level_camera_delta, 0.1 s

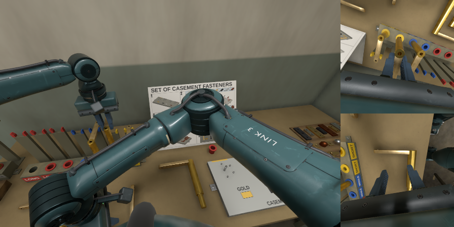R -159 449 128, 10 97 21, 39 15 -91, 45. L -221 349 353, 1 100 -2, -96 1 -26, 15. Base. Camera 571, 0 64 77, 100 0 0

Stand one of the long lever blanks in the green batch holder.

R486527472483519511500 L492532505503511500485
